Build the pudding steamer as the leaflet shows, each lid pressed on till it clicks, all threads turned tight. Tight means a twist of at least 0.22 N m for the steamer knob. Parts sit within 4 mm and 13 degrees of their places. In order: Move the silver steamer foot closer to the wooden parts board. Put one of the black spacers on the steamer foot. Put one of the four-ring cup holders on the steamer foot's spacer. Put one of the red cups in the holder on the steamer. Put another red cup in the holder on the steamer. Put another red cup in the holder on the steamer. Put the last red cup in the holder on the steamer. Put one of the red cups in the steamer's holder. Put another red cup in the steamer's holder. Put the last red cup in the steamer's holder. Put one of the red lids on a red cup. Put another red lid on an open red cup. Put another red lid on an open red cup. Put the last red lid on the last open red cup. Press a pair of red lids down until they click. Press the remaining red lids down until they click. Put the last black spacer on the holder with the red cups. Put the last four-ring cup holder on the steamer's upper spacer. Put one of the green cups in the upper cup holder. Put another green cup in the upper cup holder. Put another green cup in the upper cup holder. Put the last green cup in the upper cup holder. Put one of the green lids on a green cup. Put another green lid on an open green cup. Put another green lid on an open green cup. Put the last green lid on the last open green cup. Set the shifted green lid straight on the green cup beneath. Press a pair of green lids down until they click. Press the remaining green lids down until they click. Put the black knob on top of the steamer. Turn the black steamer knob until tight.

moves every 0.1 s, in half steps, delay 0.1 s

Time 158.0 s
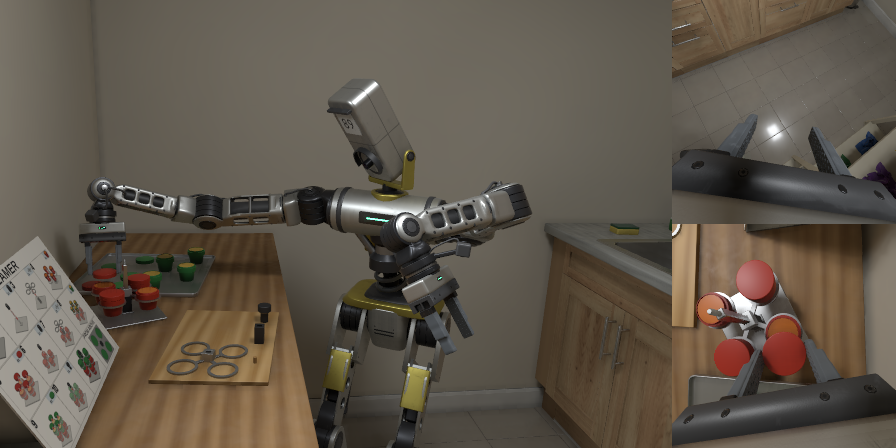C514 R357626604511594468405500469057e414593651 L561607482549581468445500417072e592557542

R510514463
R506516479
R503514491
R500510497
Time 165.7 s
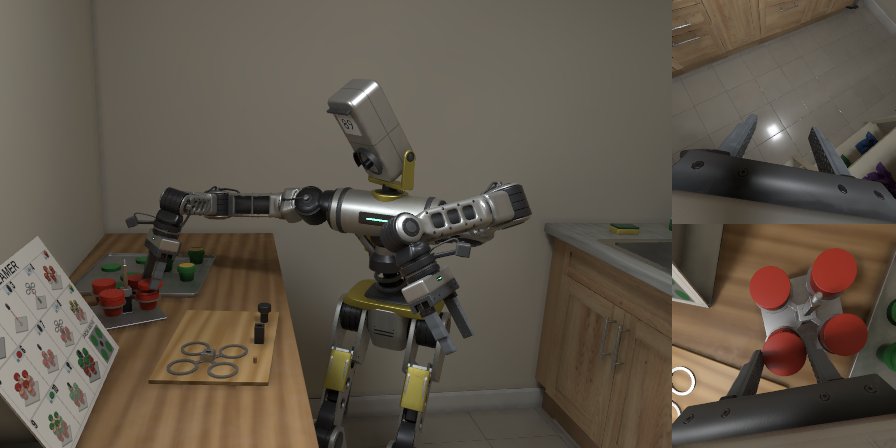C514 R388628592472594482445500584057e416593671 L560607482549581468445500417072e592558542

R497508497499500501500
R500506500
hold
hold
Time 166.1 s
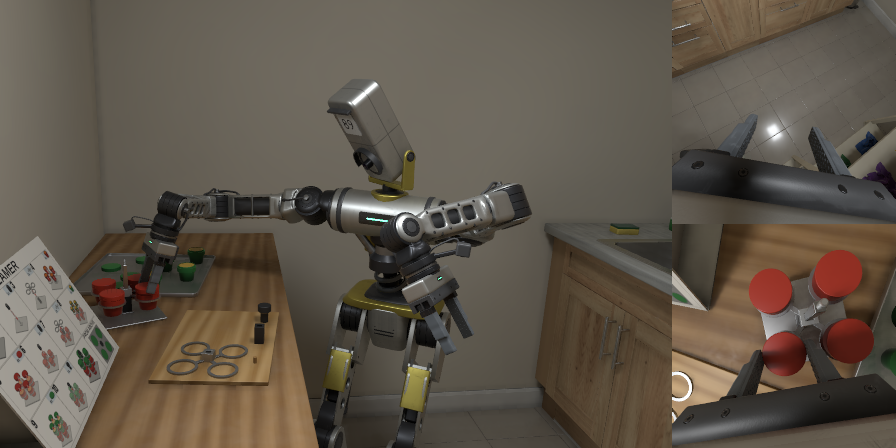C514 R387629591471594481445500584057e416593671 L561607482549581468445500417072e592558542

hold
R500500500500500500515
hold
hold
hold
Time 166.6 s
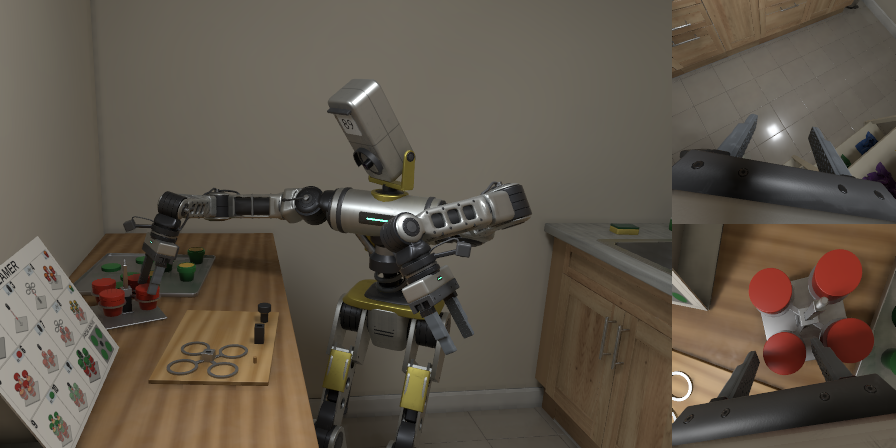C514 R388629591471594481445500584072e416593671 L561607482549581468445500417072e592558542

R500488500
R500464500
R500436500
R500418500
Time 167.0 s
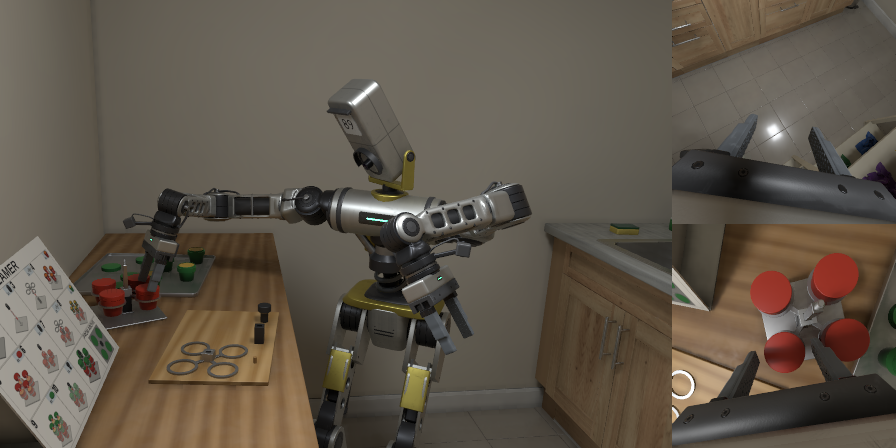C514 R388626591471594481445500584072e416593670 L561607482549581468445500417072e592558542

R494418500500506497500
R489432500503516491500
R484444502502524489500
R479456505504532484500e495472459
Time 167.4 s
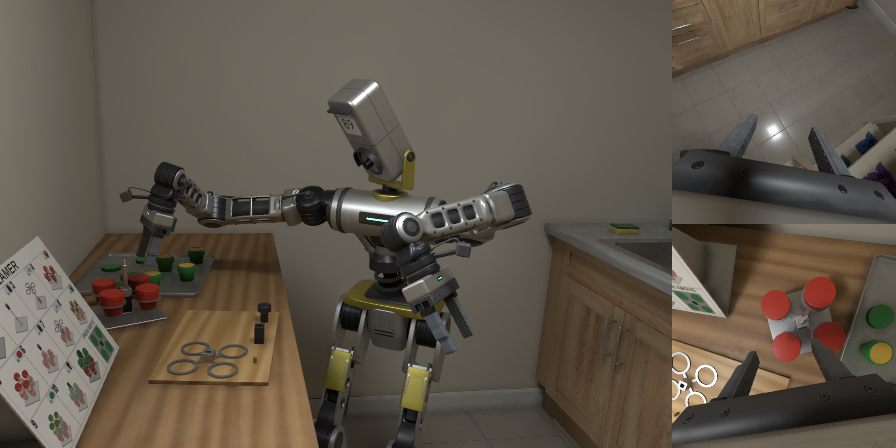C514 R386610592473595483450501586072e415596661 L561607482549581468445500417072e592558542

R469474509506548479500e494444475
R459490511506564473500e496438477 Le500500500
R454516511506572470500e499460469 Le500502500
R455542510506572470500e503486462
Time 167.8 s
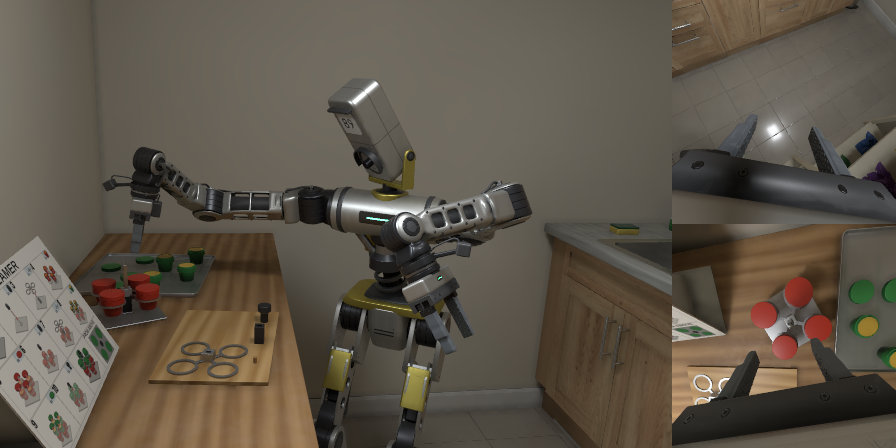C514 R380604593485599494482503598072e414587653 L561607482549581468445500417072e592557542

R469570507505552477500e501508479
R485584505502524489500
R494578503500508497500
R499560501
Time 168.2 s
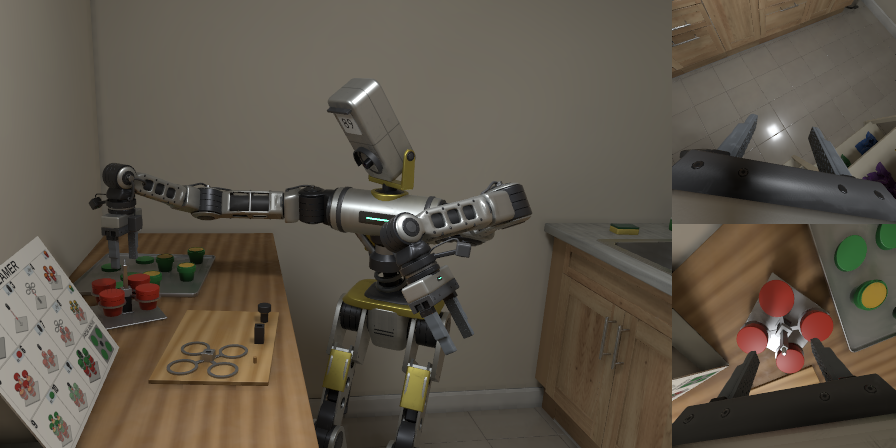C514 R373617595500600500519500598072e414587649 L560607482549581468445500417072e592557542

R500536500
R500516500
hold
hold
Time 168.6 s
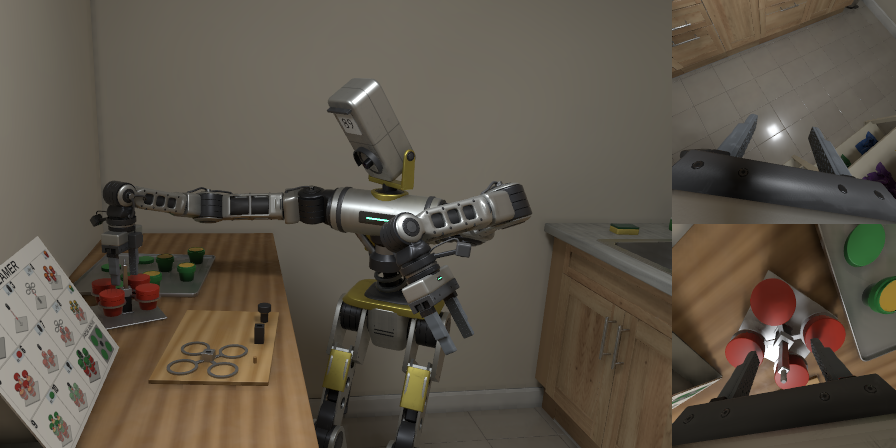C514 R373625595500600500520500598072e414590652 L561607482549581468445500417072e592557542

R500500500501500501538
hold
hold
hold
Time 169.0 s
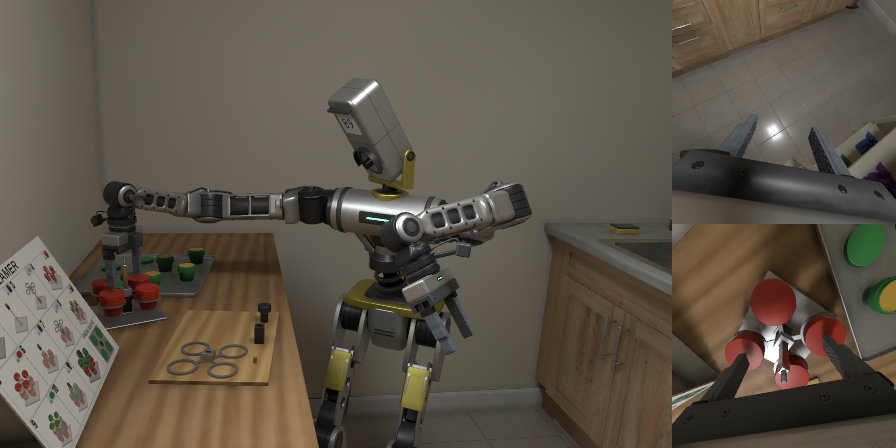C514 R373626595500600500520500598110e414590652 L561607482549581468445500417072e592557542

hold
R500508500
R499516499
R497520500
R499518501
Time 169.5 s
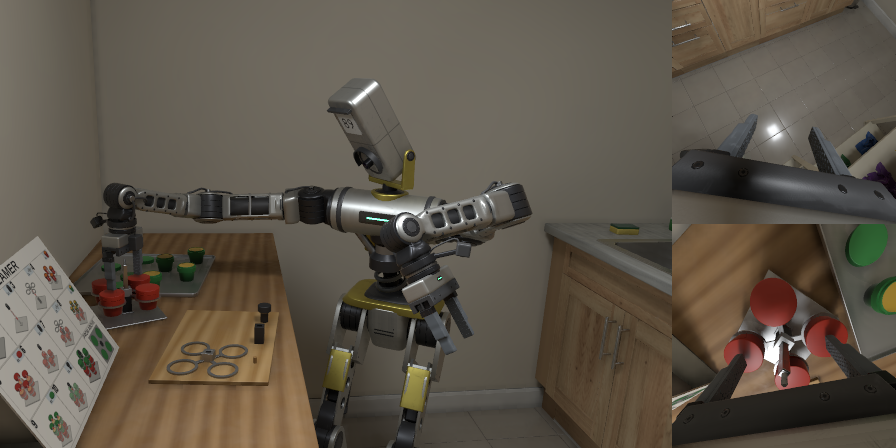C514 R373627595500600500520500598110e414590652 L561607482549581468445500417072e592557542

R500512500
hold
hold
R500504500
R500496500501498499500
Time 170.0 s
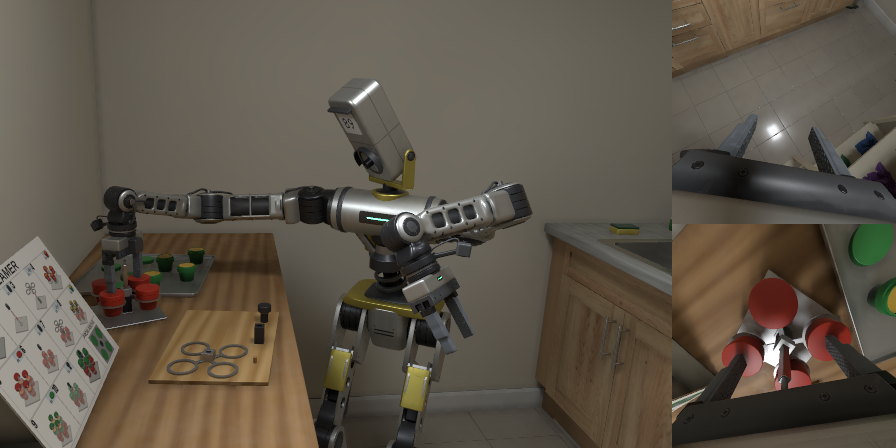C514 R373629595499600500520500598110e414591652 L561607482549581468445500417072e592557542

R500488500500480500500
R500482500500460500500
R500486500499434499500
R500494500499414499500
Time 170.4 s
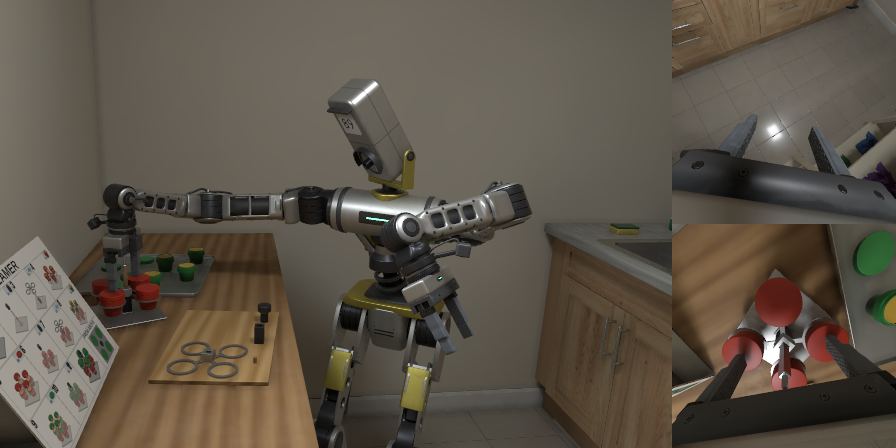C514 R373626595500600500506500600110e414590652 L561607482549581468445500417072e592557542

R500500500500404500500
R500500500500402500500
R500500500500402500500
R500500500499404499500
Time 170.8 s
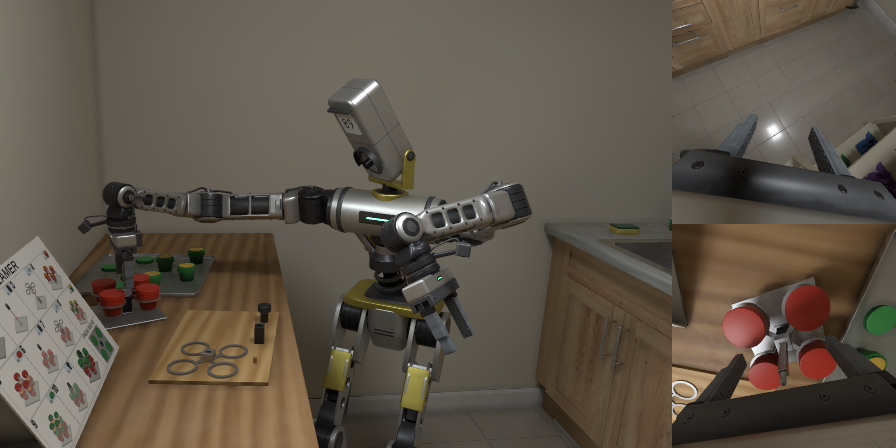C514 R373626595500600500443500582110e414590651 L561607482549581468445500417072e592557542

R500502500499408499500
R500506500500418500500
R500514500500448500500
R501520501500480500500
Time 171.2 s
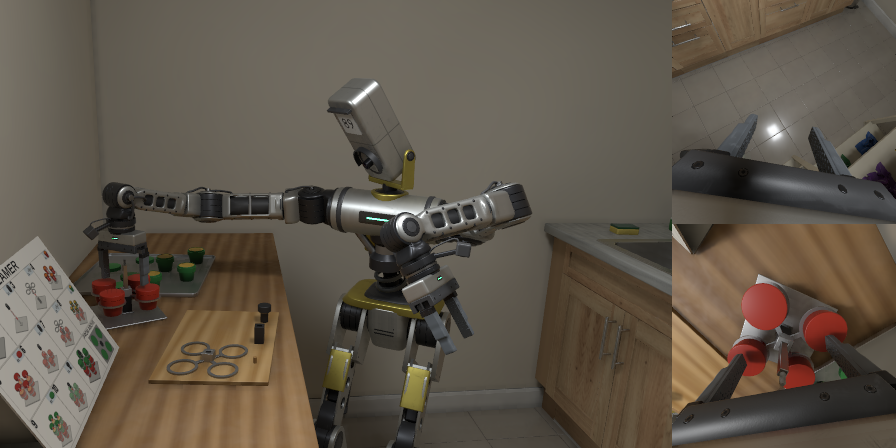C514 R373626595500600500404500530110e414589652 L561607482549581468445500417072e592557542

R500516500
R500506500
R500506500500500500500
hold
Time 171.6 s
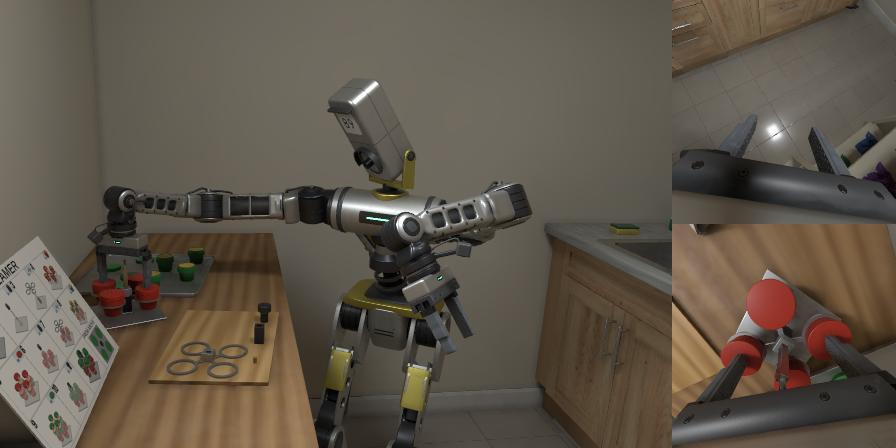C514 R373629595500600500402500521110e414590652 L561607482549581468445500417072e592557542

hold
R500516500
R500526500
R499536501
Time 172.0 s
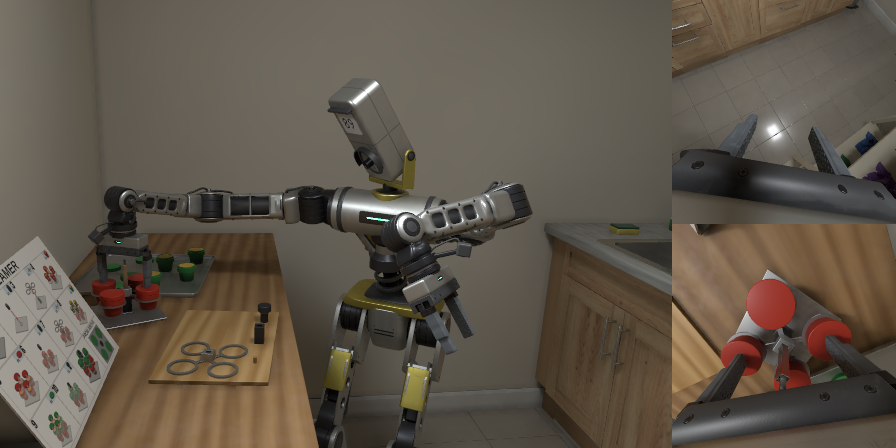C514 R373629595499600499402499520110e414590653 L561607482549581468445500417072e592557542

R499544501
hold
hold
hold
R499530499
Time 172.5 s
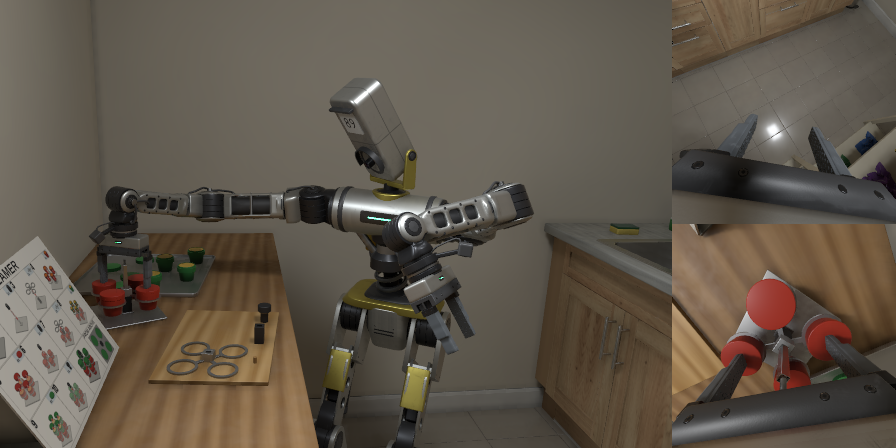C514 R373629595498600498402499520110e414590653 L561607482549581468445500417072e592557542

R499518499
R499506499
R500496500501504499500
R500486500500520500500
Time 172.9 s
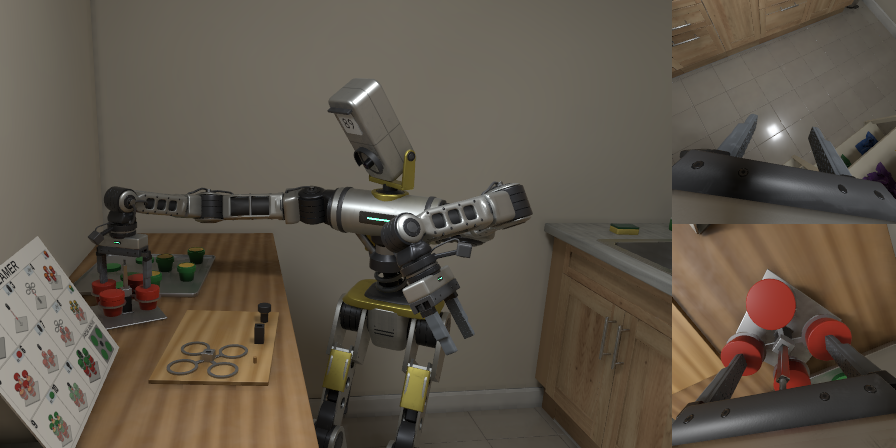C514 R373629595499600500402499520110e414590652 L561607482549581468445500417072e592557542

R500478500500540500500
R500486500500566500500
R500496500500586500500
R500500500500596500500
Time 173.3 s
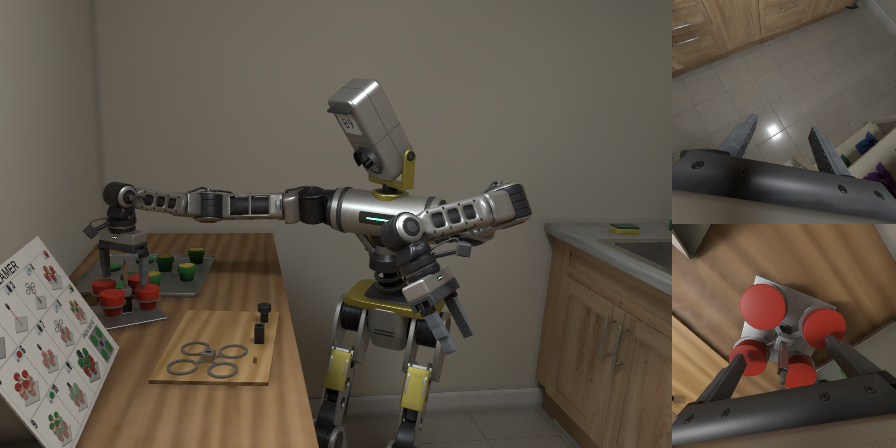C514 R373626595500600500412500547110e414590652 L561607482549581468445500417072e592557542

R500500500500598500500
R500500500500598500500
R500502500501596501500
R500502500503592500500
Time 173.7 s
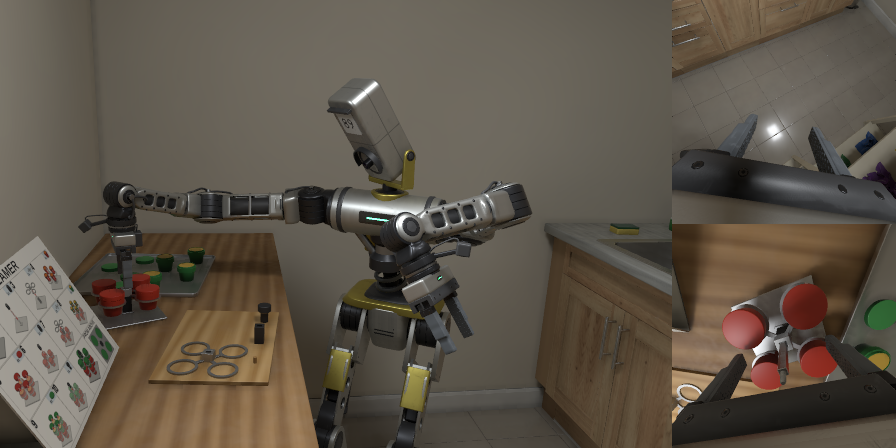C514 R373626595500600500464500593110e414590652 L561607482549581468445500417072e592557542

R500506500500582500500
R500514500500552500500
R500520500500522500500
R500516500
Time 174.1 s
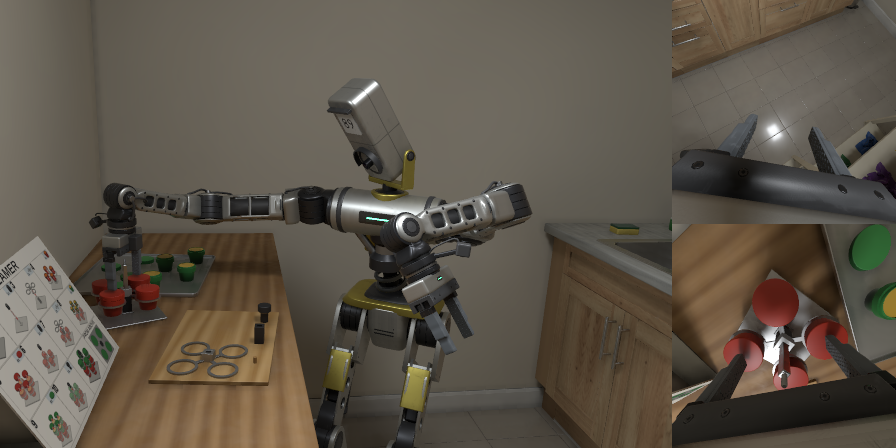C514 R373627595500600500518500598110e414591652 L561607482549581468445500417072e592557542

hold
hold
hold
R500516500
R500526500
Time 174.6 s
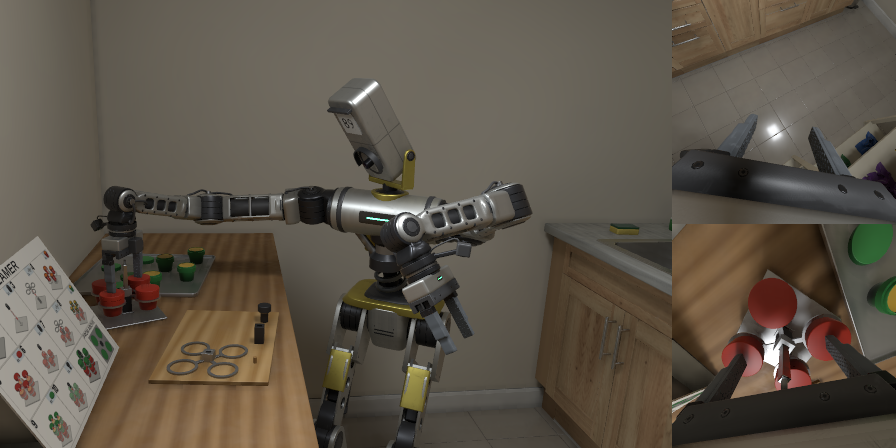C514 R373629595499600500521501598110e414591652 L561607482549581468445500417072e592557542

R500536500
R497542500
R497544500
hold
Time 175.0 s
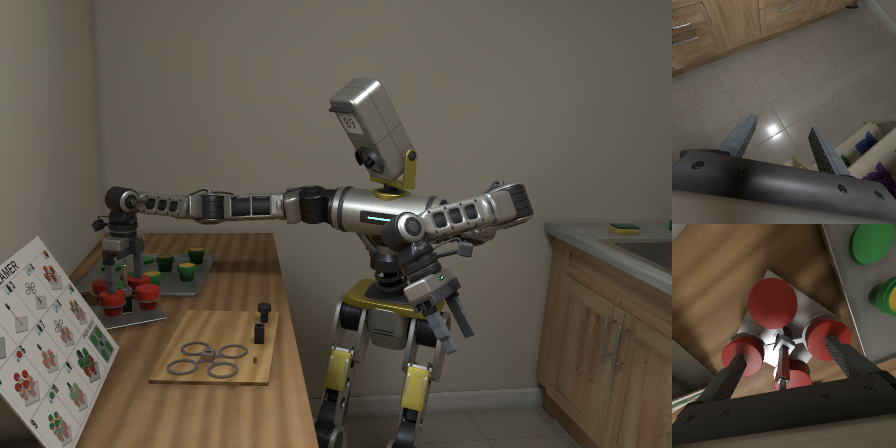C514 R373629595499600499521501598110e414591653 L561607482549581468445500417072e592557542

hold
R499534499
R499524499
R500514500
R500508500
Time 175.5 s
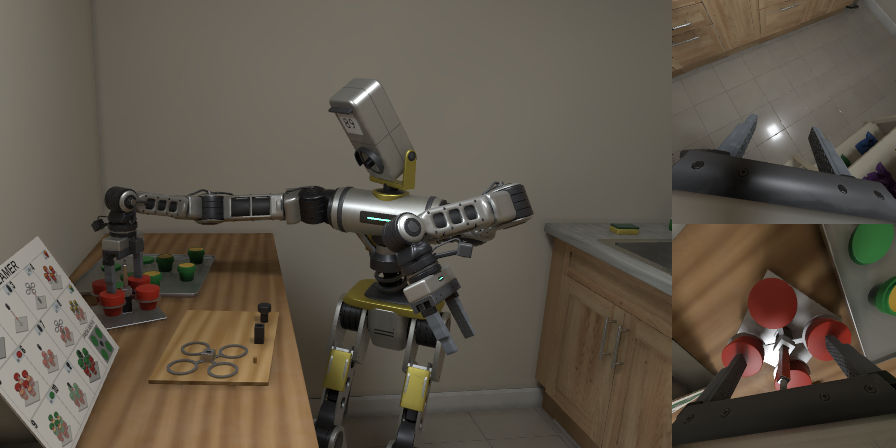C514 R373629595499600500521500598110e414592652 L561607482549581468445500417072e592557542

R499506501501496499500
R500506500501494499500
R500506500500494500500
hold
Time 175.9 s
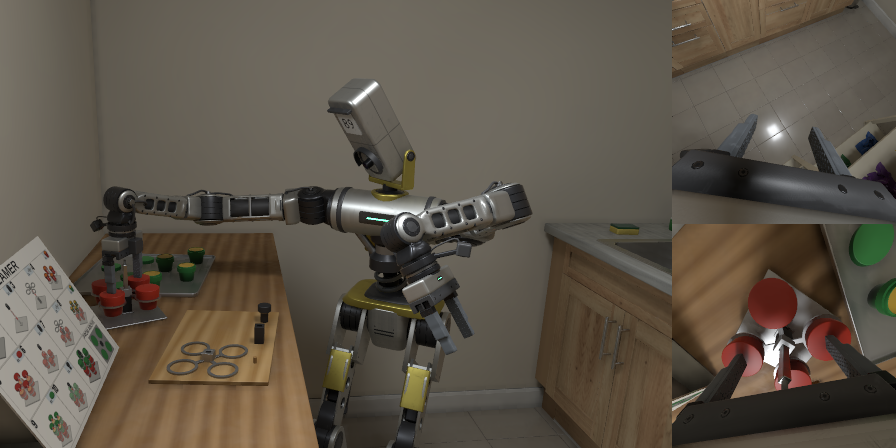C514 R373629595500600500519500598110e414591652 L561607482549581468445500417072e592557542

hold
R500500500
R501492499
R513476495501498501500
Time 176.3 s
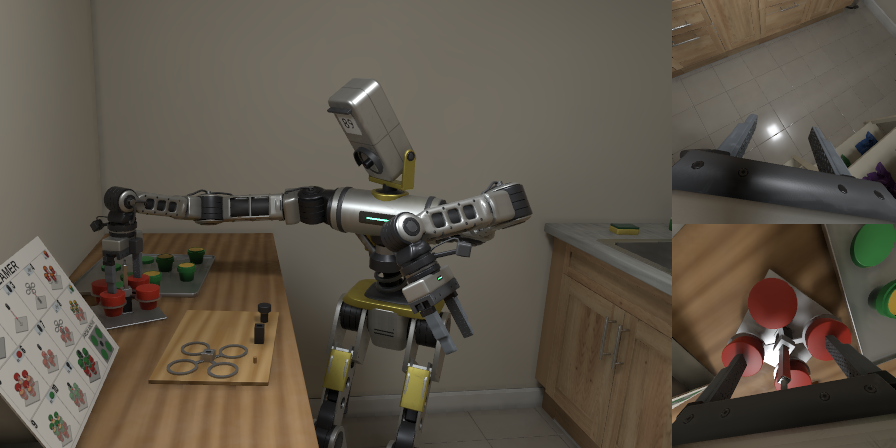C514 R373629595499600500518500598110e414591652 L561607482549581468445500417072e592557542

R529464489502496504500
R562474475500494508500e499490516
R592492463500494514500
R610502456501492517500
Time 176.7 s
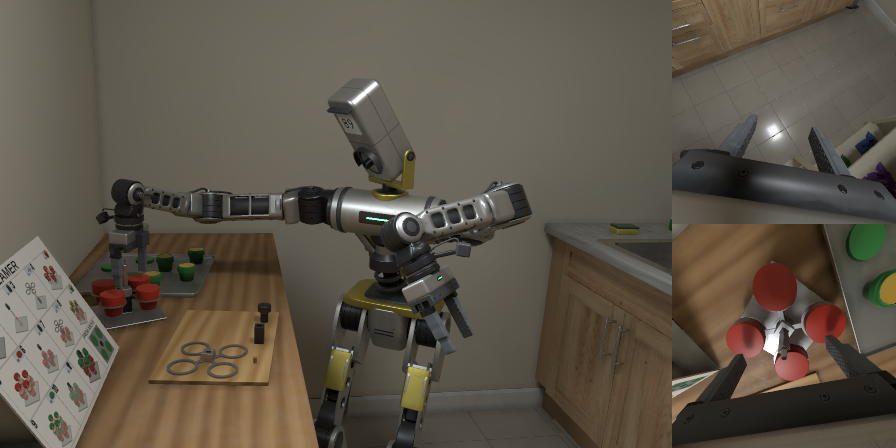C514 R380623592496600500516500599110e414590653 L561607482549581468445500417072e592557542

R613504453502492518500
R613504453501492517500
R615504454502492516500
R613504456502492516500e504492443
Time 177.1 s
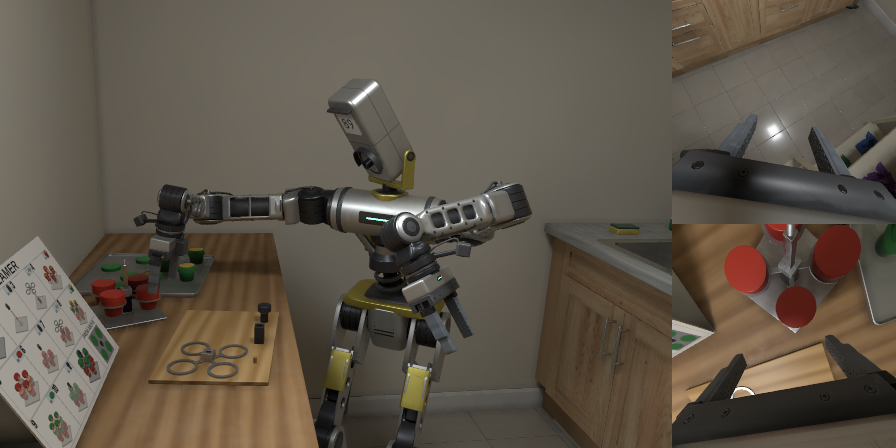C514 R403624582482598500510502599110e414591651 L561607482549581468445500416072e592557542

R613504453502492518500e505472436
R612502454501492517500e512462423
R613502453502490516500e521454413 Le500498500
R613502453502490516500e531442406
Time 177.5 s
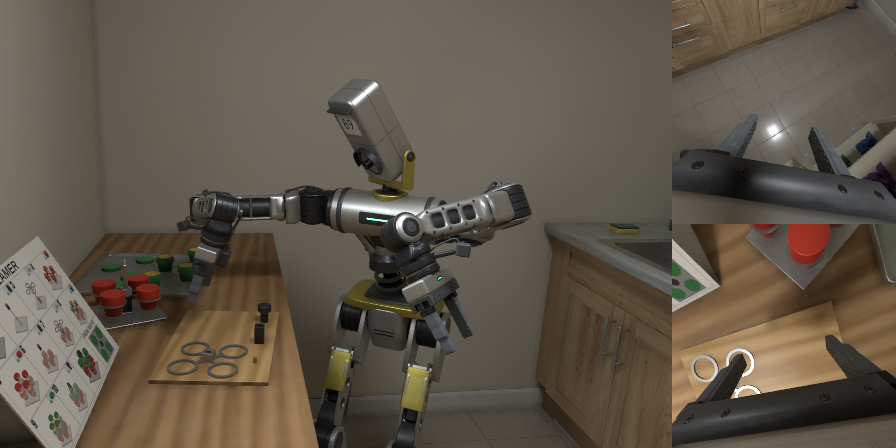C514 R430624571468595500503501600110e417585632 L561607482549581468445500417072e592557542

R612502454501492517500e545434400
R610502456501492517500e561430398
R602506459502494516500e573426404
R571520471500496511500e560448433
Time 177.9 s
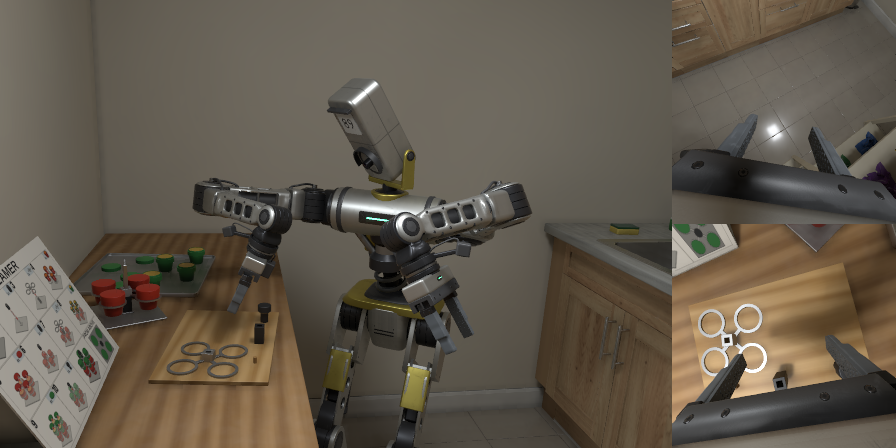C514 R451625563458591498497500600110e425574616 L561607482549581468445500416072e592557542

R536534485e536474465
R511530497500498500500e512494487
R503516500
hold
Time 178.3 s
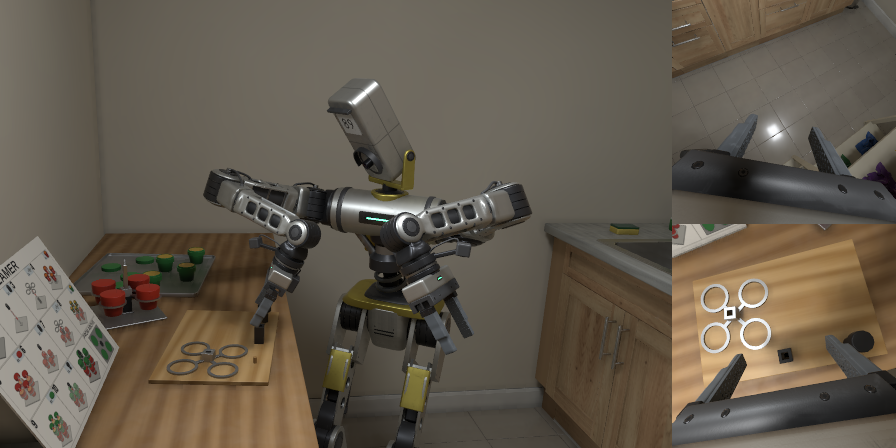C514 R461630558453588498496500600110e434566606 L560607482549581468445500417072e592557542

R500504500
hold
hold
hold
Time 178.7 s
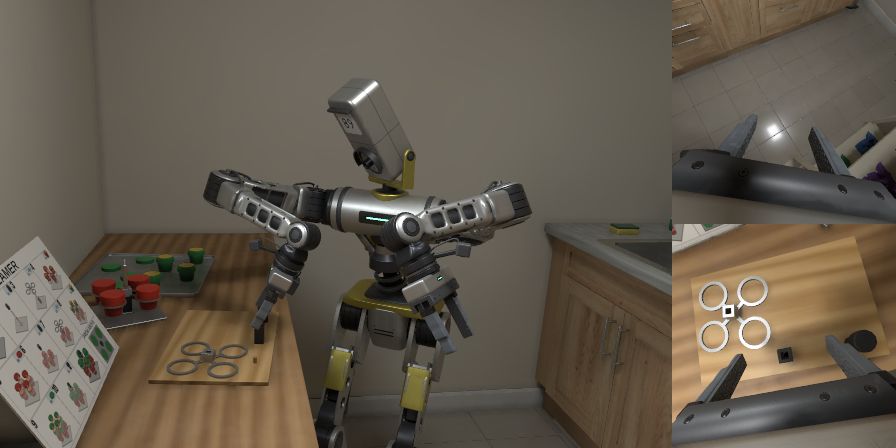C514 R461631558453588498495500600110e434567606 L561607482549581468445500417072e592557542

R503522497500502500460
R504544496500504500460
R501554496500504500460
R501548499500502500473
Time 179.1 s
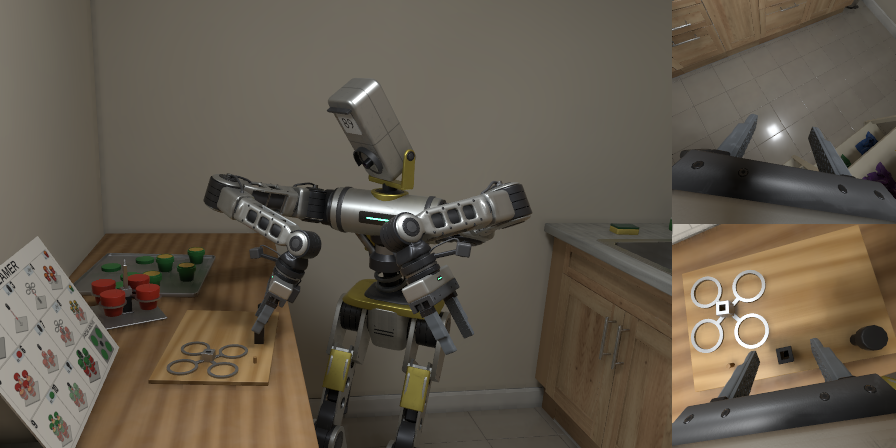C514 R462637558453588499497500600070e434569604 L561607482549581468445500417072e592557542

R500530500
hold
hold
hold
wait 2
